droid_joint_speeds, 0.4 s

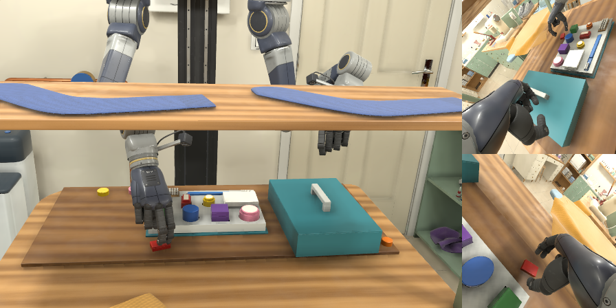R joints 14 42 -40 61 23 -58 4, 641 -106 50, -1 0 -100, 95 30 -1, 50, tips 15 14 125, 24 80 125, 6 79 125, -10 40 66, -21 39 59. L joints 45 25 -17 101 41 -102 -46, 455 309 151, 0 0 -100, -82 58 0, 11, tips 18 -28 107, 17 -66 108, 6 -44 74, -10 -40 66, -21 -39 60. Torso joints 689. Base. Camera 1468 -67 541, -93 12 -35, 11 99 4

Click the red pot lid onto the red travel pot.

[0.01, 0.00, 0.00, -0.01, 0.01, 0.02, -0.02, 0.47, 0.000, 0.000, 0.000, 0.000, 0.000, 0.000, 0.000, 0.000, 0.000, 0.000, 0.000, 0.000, 0.000, 0.000, 0.000, 0.00, 0.00, 0.00, 0.00, 0.00, 0.00, 0.00, 0.88, 0.000, 0.000, 0.000, 0.000, 0.000, 0.000, 0.000, 0.000, 0.000, 0.000, 0.000, 0.000, 0.000, 0.000, 0.000, 0.000, 0.000, 0.000, 0.000]
